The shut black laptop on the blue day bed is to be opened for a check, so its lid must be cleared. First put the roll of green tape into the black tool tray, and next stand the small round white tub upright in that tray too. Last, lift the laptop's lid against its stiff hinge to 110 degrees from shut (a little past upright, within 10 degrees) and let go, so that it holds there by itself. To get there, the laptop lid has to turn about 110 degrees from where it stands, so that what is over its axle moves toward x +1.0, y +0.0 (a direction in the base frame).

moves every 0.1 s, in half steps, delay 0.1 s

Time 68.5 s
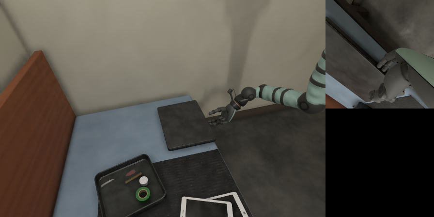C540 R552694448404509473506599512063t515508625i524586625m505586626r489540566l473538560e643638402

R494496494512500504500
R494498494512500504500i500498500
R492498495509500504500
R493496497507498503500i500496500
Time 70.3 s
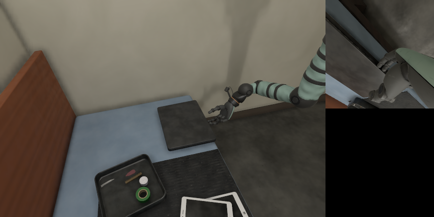C540 R552693449407507465507600503063t515508625i524587625m505586625r489540566l473538560e639638413

R496496500
Ri499492500
hold
hold
Ri499491499
hold
Ri499490499
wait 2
R493496497501504502500i499489500
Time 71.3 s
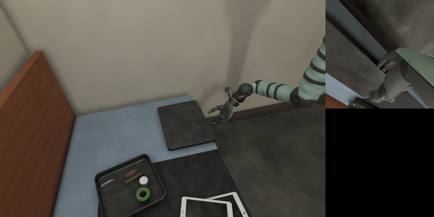C540 R552693449407507465507600503063t515508625i524588625m505586625r489540566l473538560e639638413

R492496495505506501500i499488500
R493498492515506505500
R494498490523504507500i499487500
R493496488529502508500i499487499
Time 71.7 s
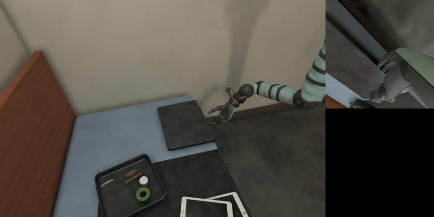C540 R552693449406509468507600507063t515508625i524587625m505586625r489540566l473538560e641638408

R492498486531500509500
R492498486532500511500i499486499
R492498486532500511500m500500501
R490498487533500508500
